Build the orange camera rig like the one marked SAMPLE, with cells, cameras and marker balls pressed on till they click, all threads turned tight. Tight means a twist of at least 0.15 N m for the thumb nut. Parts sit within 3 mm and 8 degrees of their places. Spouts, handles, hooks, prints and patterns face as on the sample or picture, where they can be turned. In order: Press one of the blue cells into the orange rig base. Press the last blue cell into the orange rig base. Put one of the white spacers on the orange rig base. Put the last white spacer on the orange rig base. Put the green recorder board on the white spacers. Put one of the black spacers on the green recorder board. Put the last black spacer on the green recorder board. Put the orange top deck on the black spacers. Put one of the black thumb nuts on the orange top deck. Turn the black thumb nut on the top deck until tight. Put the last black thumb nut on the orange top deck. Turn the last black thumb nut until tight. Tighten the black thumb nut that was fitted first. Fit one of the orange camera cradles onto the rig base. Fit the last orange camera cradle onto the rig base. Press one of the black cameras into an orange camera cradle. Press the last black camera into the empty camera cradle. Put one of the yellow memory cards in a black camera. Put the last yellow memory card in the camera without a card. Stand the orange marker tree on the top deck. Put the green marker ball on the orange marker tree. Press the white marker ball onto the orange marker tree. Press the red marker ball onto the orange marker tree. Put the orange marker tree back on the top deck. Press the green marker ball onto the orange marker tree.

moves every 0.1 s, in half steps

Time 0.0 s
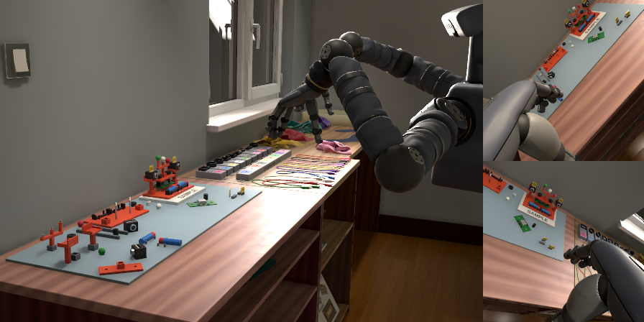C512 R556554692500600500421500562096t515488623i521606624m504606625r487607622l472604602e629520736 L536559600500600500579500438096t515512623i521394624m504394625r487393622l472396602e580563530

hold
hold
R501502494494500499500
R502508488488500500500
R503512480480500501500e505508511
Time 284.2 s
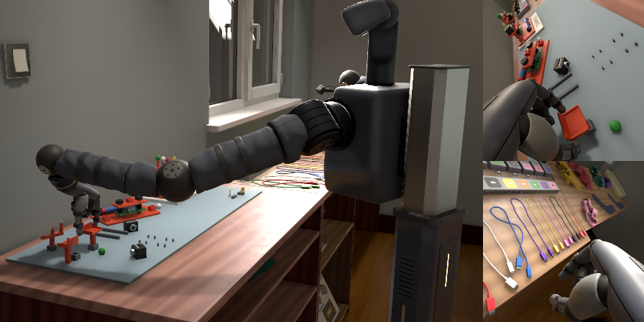C512 R594586798509600502490499599013t515527624i515566626m507544574r490540566l478539560e658565733 L404622609500600500463500407028t515483625i515423626m506457574r490460566l478461560e466580567

Lt500496500i500506500
Lt500496500i500506500
Lt500499500i500503500
Lt501491498i501510498m500500499r500500499l501500499
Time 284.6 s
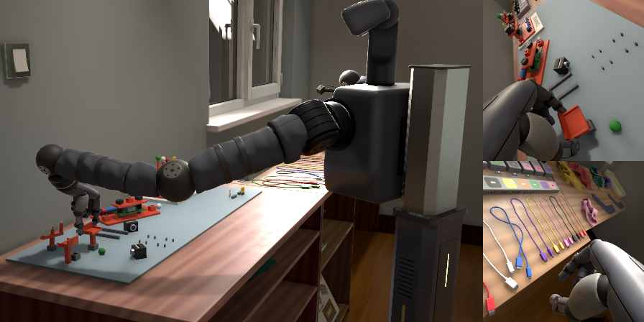C512 R594586798509600502490499599013t515527624i515566626m507544574r490540566l478539560e658565733 L404622609500600500463500407024t515481625i515427626m506457574r490460566l478461560e466580567

Lt501481495i502519495m500500497r500500497l501500497
Lt502473493i503526492
Lm500500497r500500497
Lt502473493i504526492m500500497r500500497l501500498
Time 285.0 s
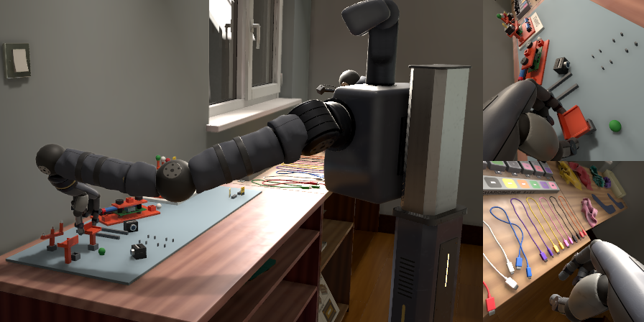C512 R594586798509600502490499599013t515527624i515566626m507544574r490540566l478539560e658565733 L404622609500600500463500407021t515479624i514428625m506457571r490460563l479460557e466580567

Lm500500497l501500498
Lm500500497r500500497l500500498
Lm500500497r500500497l500500498
hold
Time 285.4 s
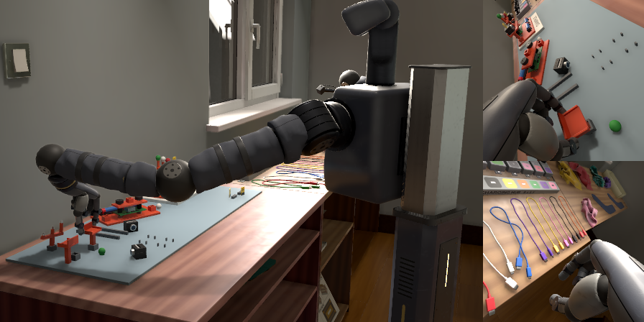C512 R594586798509600502490499599013t515527624i515566626m507544574r490540566l478539560e658565733 L404622609500600500463500407021t515479624i514428625m506457568r490460560l479460555e466580567

L500494500m500500497r500499497l500499498
L500484500
L500470502500498500500
L501458504500492500500m500499498r500499499l500499498
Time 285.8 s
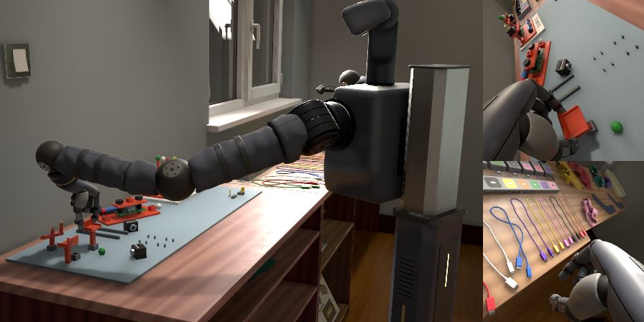C512 R594586798509600502490499599013t515527624i515566626m507544574r490540566l478539560e658565733 L404619609500600500464500407021t515479624i514428625m506457564r490459557l479459552e466579567

L500454512500480500500
L501462522500466500500
L502476533500452500500r499499499
L501490540502438500500e522520454
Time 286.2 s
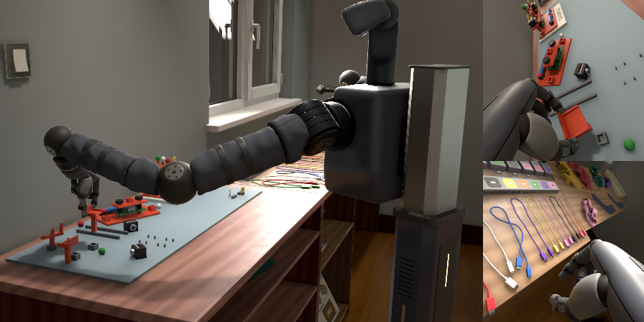C512 R594586798509600502490499599013t515527624i515566626m507544574r490540566l478539560e658565733 L404611613499600499486499401022t515479624i514428625m506456563r490458557l478459551e468581562

L502498545502430500500e522520456
L502502545502428498500
L502502547502428500500
L502502547502428500500
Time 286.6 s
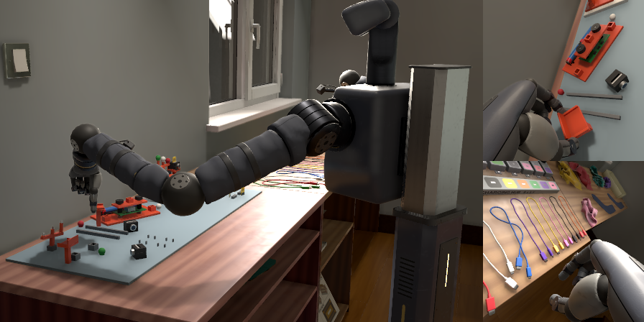C512 R594586797509600502490499599013t515527624i515566626m507544574r490540566l478539560e658565733 L404611623500600500537500407022t515479624i514428625m506456563r490458556l478459551e472585555

L502502547502428500500
L502502547502426500500
L502502549500426500500
L502502549500428500500
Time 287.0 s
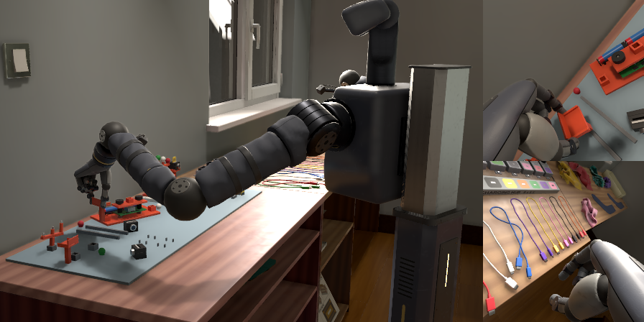C512 R594586797509600502490499599013t515527624i515566626m507544574r490540566l478539560e658565733 L405612633499600500579501439022t515479624i514428625m506456563r490458556l478459551e472588559

L502502549500428500500
L500502546500426500500
L500500546500426500500t501474492m500499500r500499500
L500500546500428502500
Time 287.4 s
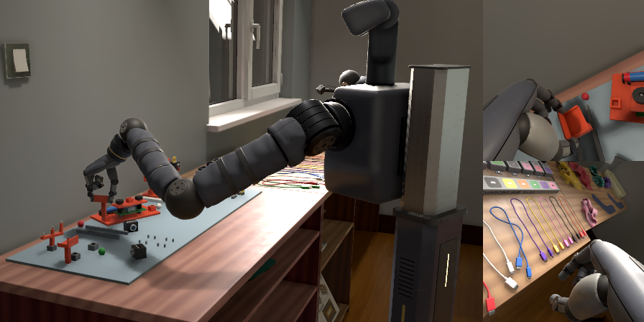C512 R594586797509600502490499599013t515527624i515566626m507544574r490540566l478539560e658565733 L405612643500600500599500488022t515479624i514428625m506455563r490458556l478459551e471593576

L502502547500428502500
L502502547500428500500
L502504545498430500500
L503506543498434500500
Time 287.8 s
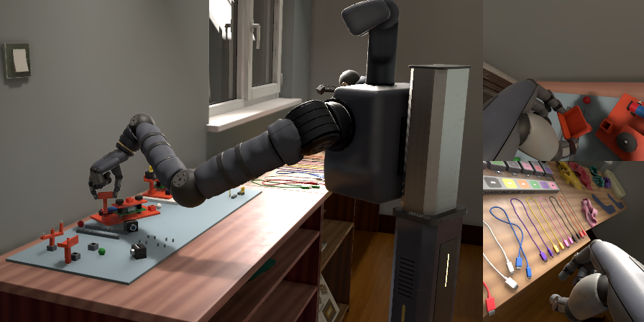C512 R594586798509600502490499599013t515527624i515566626m507544574r490540566l478539560e658565733 L405612653499600500592501539022t514478624i514428625m506455563r490457556l478459551e471591599

L502510534500444502500
L501514526500460502500
L500512514500476500500
L501506506500490500500
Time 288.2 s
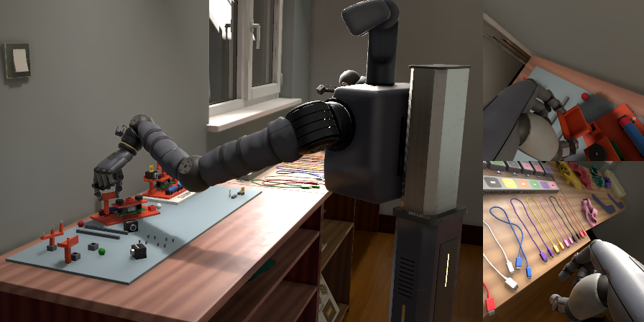C512 R594586798509600502490499599013t515527624i515566626m507544574r490540566l478539560e658565733 L406615659499600499576502565022t514478624i514428625m506455563r490457556l478459551e474587614

hold
hold
hold
L498502498502498500500
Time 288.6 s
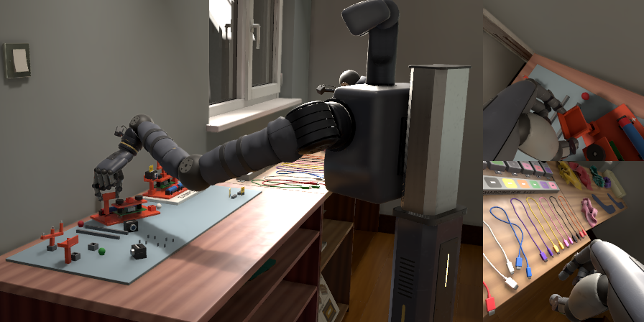C512 R594586798509600502490499599013t515527624i515566626m507544574r490540566l478539560e658565733 L406615659499600499574502567022t514478624i514428625m506455563r490457556l478459551e474586614

L498502498504496502500
L498506498506496503500
L498508500
L500510500
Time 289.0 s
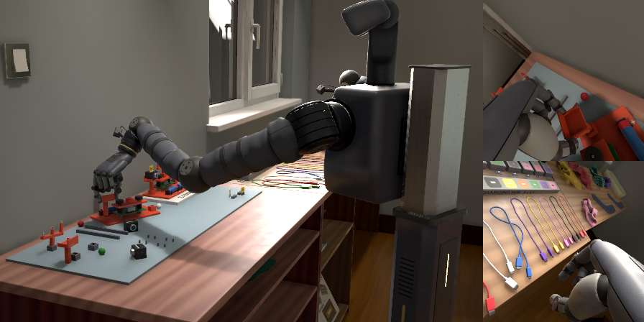C512 R594586797509600502490499599013t515527624i515566626m507544574r490540566l478539560e658565733 L405616659497600502573501569022t514478624i514428625m506455563r490457556l478459551e474588613

L500510500
L500512500
L500512500
L500514500
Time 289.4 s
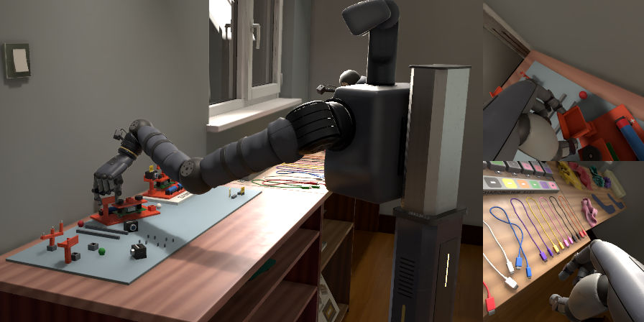C512 R594586797509600502490499599013t515527624i515566626m507544574r490540566l478539560e658565733 L405618659497600502573501569022t514478624i514428625m506455563r490457556l478459551e474588613

L500514500
L500516500
L500516500
L500512500
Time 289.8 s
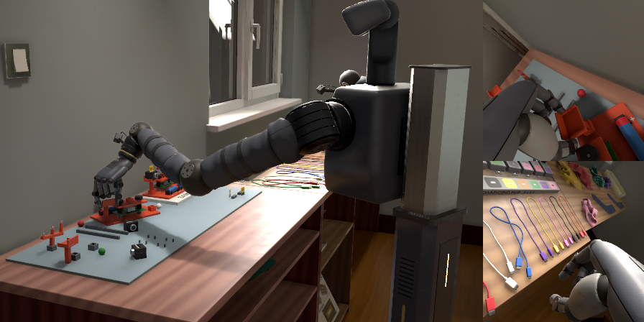C512 R594586797509600502490499599013t515527624i515566626m507544574r490540566l478539560e658565733 L405621659497600502573501569022t513478624i514428625m506455563r490457556l478459551e475589613

L500508500
hold
hold
Lt504474493
L498508502
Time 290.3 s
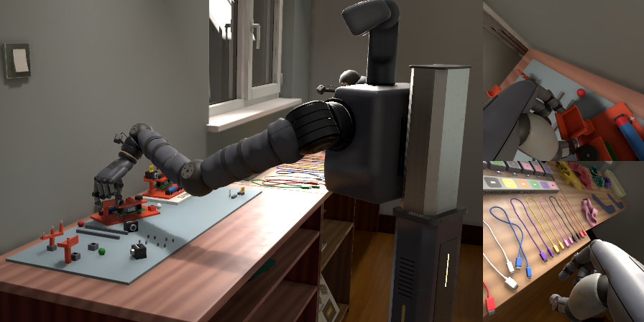C512 R594586797509600502490499599013t515527624i515566626m507544574r490540566l478539560e658565733 L406621659497600502573501569022t513478624i514428625m506455563r490457556l478459551e475590613

L498516502
L498520502
L496526501
L496530503
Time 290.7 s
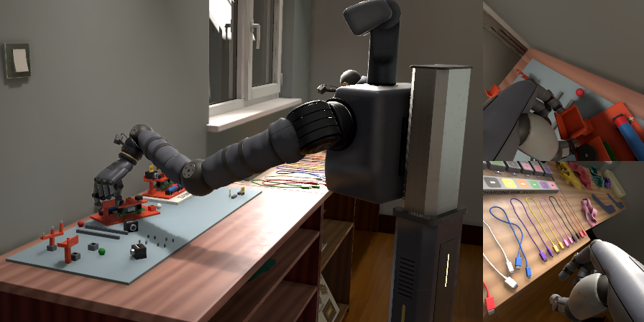C512 R594586797508600502490499599013t515527624i515566626m507544574r490540566l478539560e658565733 L405622659496600502573501569022t513478624i514428625m506455563r490457556l478459551e475590613

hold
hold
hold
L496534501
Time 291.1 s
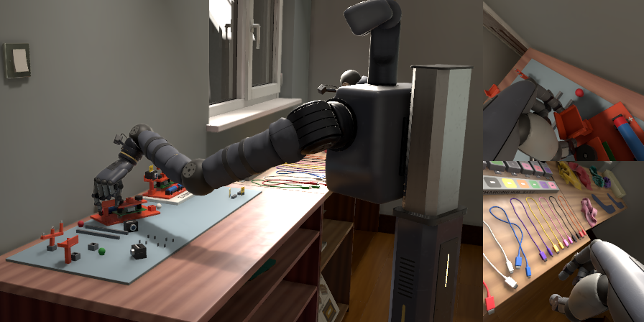C512 R594586797508600502490499599013t515527624i515566626m507544574r490540566l478539560e658565733 L405622659496600503573501569022t512478624i514428625m506455563r490457556l478459551e475590614

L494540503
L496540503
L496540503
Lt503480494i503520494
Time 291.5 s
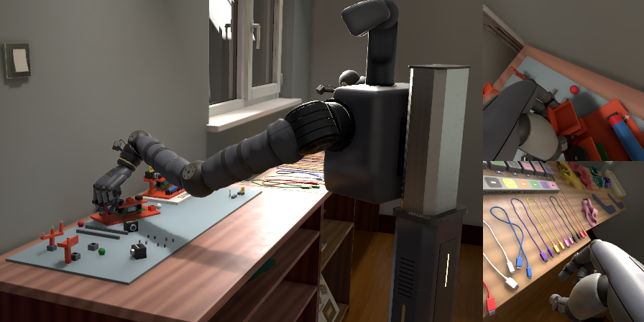C512 R593586797509600502490499599013t515527624i515566626m507544574r490540566l478539560e658565733 L404627659497600502573500569005t514467621i516439622m506455563r490457556l478459551e476590614

hold
hold
hold
L500502500t501488497i502513496
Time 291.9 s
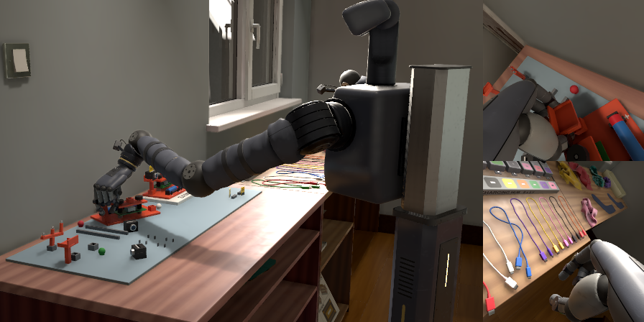C512 R594586797509600502490499599013t515527624i515566626m507544574r490540566l478539560e658565733 L405626660497600502573501569006t514467622i516438623m506455563r490457556l478459551e476590614

L500500498t501496499i501505499
L500498500t500501500i500499500
L502496500t500501500i500498500
L502492500t500502500i500498500
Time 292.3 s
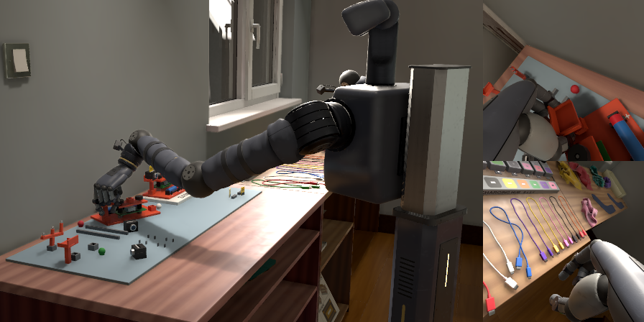C512 R594586798509600502490499599013t515527624i515566626m507544574r490540566l478539560e658565733 L405626659497600502573501569010t514469622i515435624m506455563r490457556l478459551e476591614

L502490498t500504500i500498500
L502486498t501512501i500490501m500502503r500501502l500500503
L504486497t501516502i500487501m500502507r500502506l500501503
L504486499t502516502i500490501m500500506r500501504l501502506
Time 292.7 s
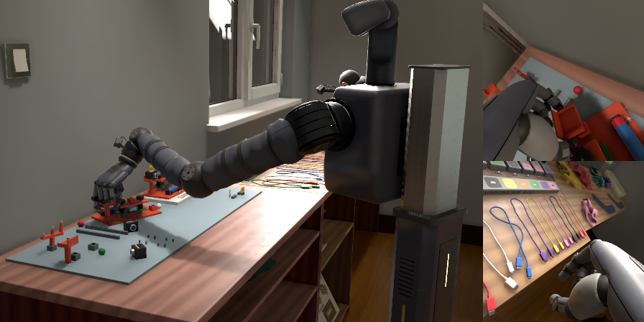C512 R594586798509600502490499599013t515527624i515566626m507544574r490540566l478539560e658565733 L406624659497600502573501569025t514481624i515424625m506457567r490459560l478459553e476591613

L502486500t502514501m500500506l500501503
L502484500m500500505r500500502
L502482500t501507500m500501504l500500502
L500480500t501504500m500500503r500500502
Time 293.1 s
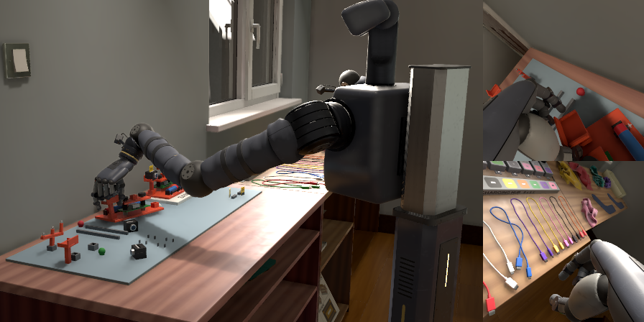C512 R594586798509600502490499599013t515527624i515566626m507544574r490540566l478539560e658565733 L406621659497600502573501569036t516490624i515422625m506457573r490459562l478460557e475590613

L500476500t500502500r500500502
L500470500t500499500r500500502l501500502
L500468498t500497500r500500502
L500480498t500495500
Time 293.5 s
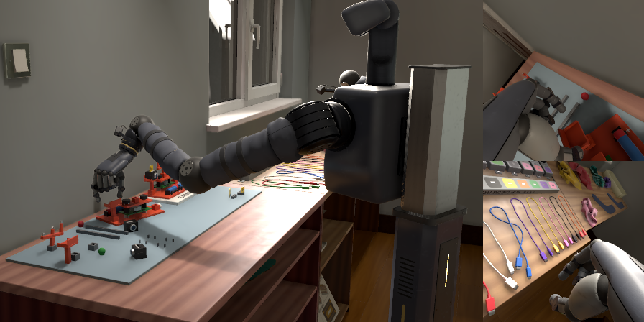C512 R594586798509600502490499599013t515527624i515566626m507544574r490540566l478539560e658565733 L406615659497600502573501569036t516490624i515422625m506456574r490459565l479460559e474588613

Lt499494500r500501501l500501501
Lr500501501
hold
Lt500497500i500504500
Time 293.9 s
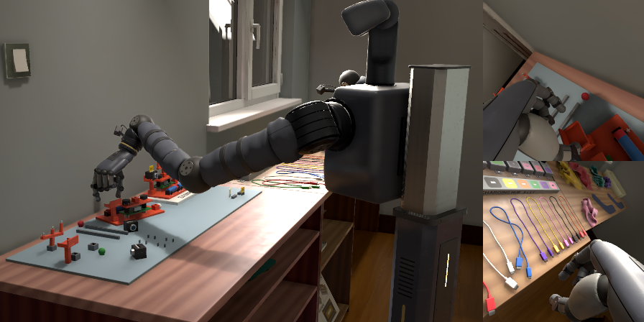C512 R594586798509600502490499599013t515527624i515566626m507544574r490540566l478539560e658565733 L406615659497600502573501569031t515485624i515422625m506456574r490460566l478461560e474588614

L502500500t500496500
L504500502500498500500t500496500i500504500
L505500505498498498500t500496500i500504500
L507500505498496498500t500496500i500504500
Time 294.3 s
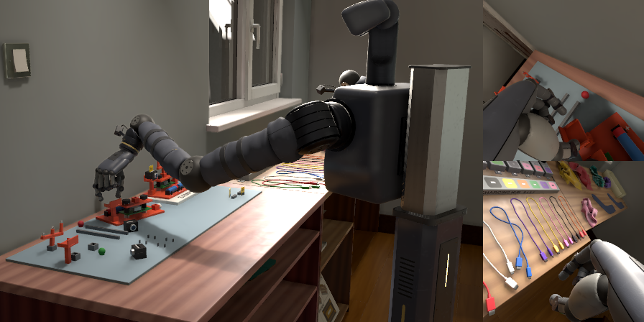C512 R594586797509600502490499599013t515527624i515566626m507544574r490540566l478539560e658565733 L407615659498600502572500569025t515481624i515427625m506456574r490460566l478461560e474587614

L507502505498496498500t500496500i500504500
L507502505498496498500t500496500i500504500
L507500505498496498500t500496500i500504500
L505500505t500496500
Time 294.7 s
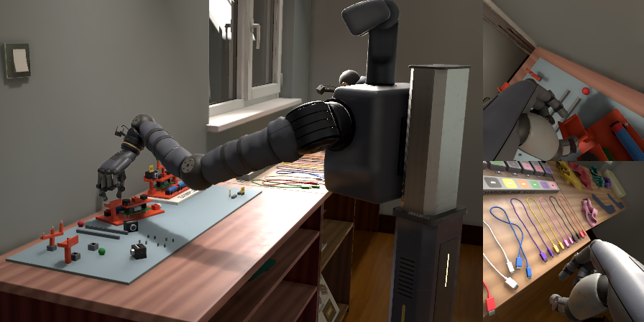C512 R594586798509600502490499599013t515527624i515566626m507544574r490540566l478539560e658565733 L408615661499600500570500572017t515476624i516432625m506456574r490460566l478461560e475587617

L503502504500498498500t500496500i500504500
Lt500496500
L502502500t500496500i500504500
L502504498t500496500i500504500
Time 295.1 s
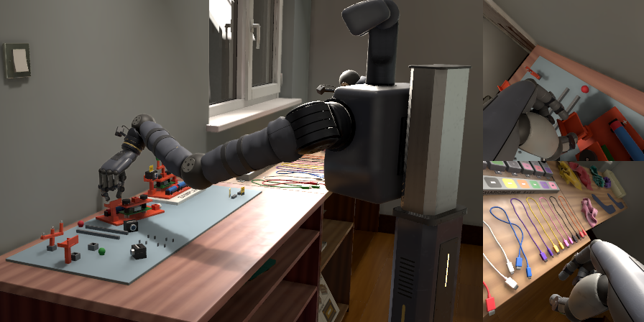C512 R594586798509600502490499599013t515527624i515566626m507544574r490540566l478539560e658565733 L409616661500600500569500572010t515471624i516436625m506456574r490460566l478461560e475586617

L500506498t500496500i500504500
L500508500t500496500i500504500
L500510500t499496500i500504500
L500510500t499496500i500504500
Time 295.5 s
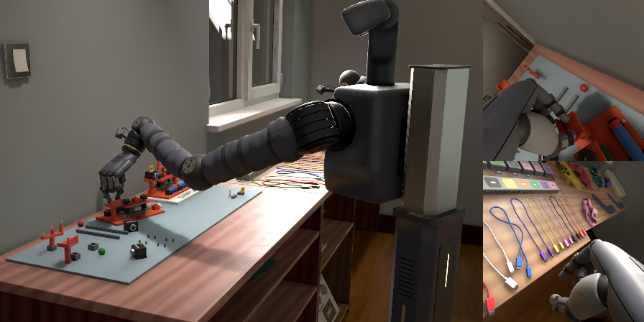C512 R594586798509600502490499599013t515527624i515566626m507544574r490540566l478539560e658565733 L409617661500600501569500572004t515467625i516441625m506456574r490460566l478461560e476587617

L500512498t499495500i500504500
L500514500t500495500i500504500
L500516500t500495500i500505500
L500522500t500495500
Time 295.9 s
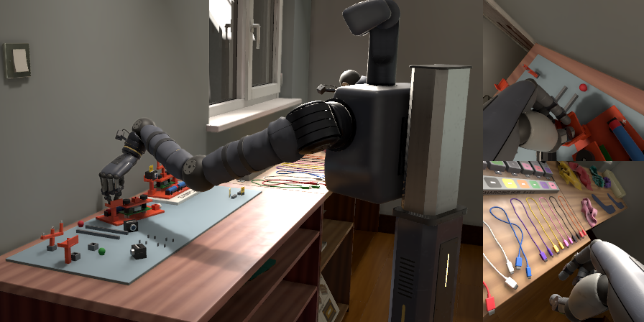C512 R594586797508600502490499599013t515527624i515566626m507544574r490540566l478539560e658565733 L409618661499600501569500572000t515462625i516444626m506456574r490460566l478461560e476588617

L500530500t500495500i501506500e501506496
L500538502t501493498i502508498m500500499e501506496
L500546502t502482493i504519492m500500497r500500498l501499498
L500552500t503474488i505527487r500500497
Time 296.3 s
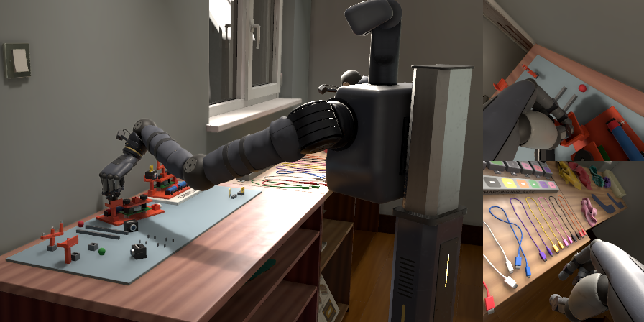C512 R595586797508600502490499599013t515527624i515566626m507544574r490540566l478539560e658564733 L409619661497600502569501572000t515458624i517449625m506456573r490460565l479461559e475587617

L500556498t503473487i505528486m500500497l501499497
L500560498m500500497r500500497l501500497
Lm500500497r500500497
Li505527485m500500497l500500498
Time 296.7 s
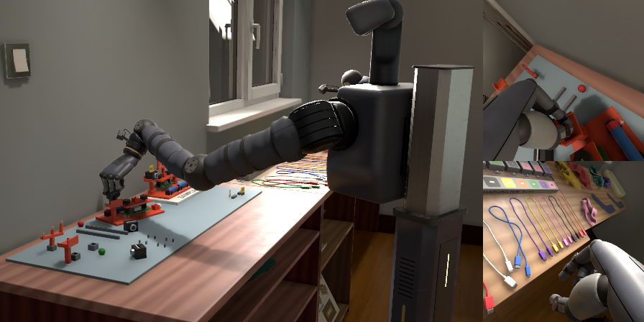C512 R595586797508600502490498599013t515527624i515566626m507544574r490540566l478539560e658565733 L409619661497600502569501572000t515457624i517449626m506456569r490460561l479461556e476588617

Lt503473487m500500497r500500497l500500498
L501560496495500491500m500500497l500500498
Lm500500497r500499497l500499498
Lm500500497l500499498
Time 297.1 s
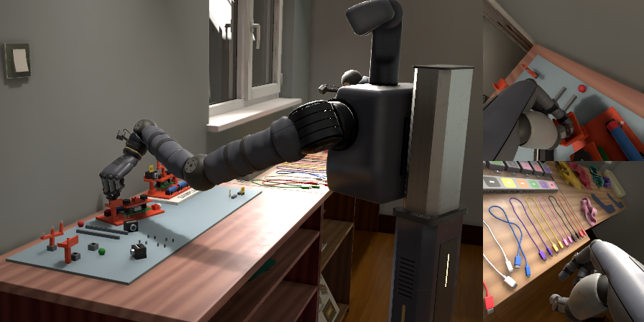C512 R595586797508600502490498599013t515527624i515566626m507544574r490540566l478539560e658565733 L409619661497600502569501572000t515457624i517449625m506456565r490459558l479460553e476588617

L502554498t503473487r500499498l500499498
L500522498499500496500m500499498r500499499
L500484500500500500500r500499499l500499499
L500458502l500499499
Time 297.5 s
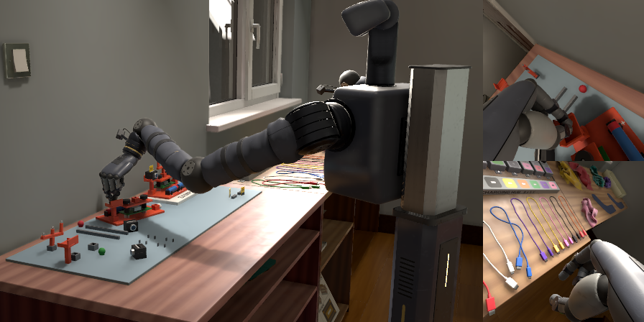C512 R593586798509600502490499599013t515527624i515566626m507544574r490540566l478539560e658565733 L408617661497600502569501573000t513457624i517449625m506455563r490458557l478459551e475588616

L502436500r499499499
L504432499r499499499
L500442500
L498468500r500499500
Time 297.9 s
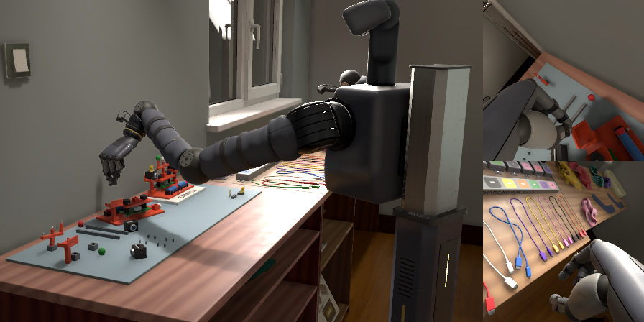C512 R594586797509600502490499599013t515527624i515566626m507544574r490540566l478539560e658565733 L409604661496600502569501573000t513457624i517450625m506455563r490458556l478458551e473583617

L498490500
hold
Lt504477489i504523488m500499499r500499499l500499499
Lt503485494i502515494m500499497r500499498l500499498 B500500501
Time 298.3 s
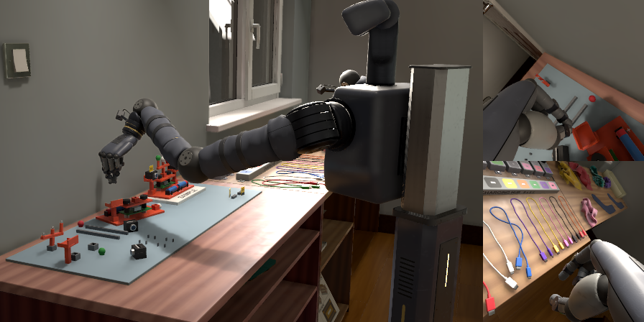C512 R594586798509600502490499599013t515527624i515566626m507544574r490540566l478539560e658565733 L409603661497600502569501573000t513457624i517449625m506455562r490457556l478458550e473582617

Lt502495497i501506498r500499498 B500500509
Lt502499498i501502499m500501500r500500499l501500500 B500500525
R496500498 L498502498t501499499i500502499m500501504r500501502l501501503 B500500543
L497502494m500501505r500502504l501502504 B500500557
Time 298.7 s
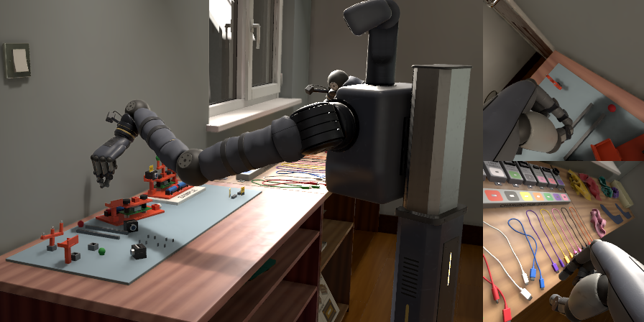C512 R582586797508600503484499599013t515527624i515566626m507544574r490540566l478539560e650565737 L406603649496600502564501577000t514459623i518448626m506455562r490457555l478458550e473582609

R494498497 Lm500501505r500502504l501502504 B500500565
R496498499 Lr500501503 B500500567
Lm500501502 B500500564
Lr500500501l500500501 B500500556
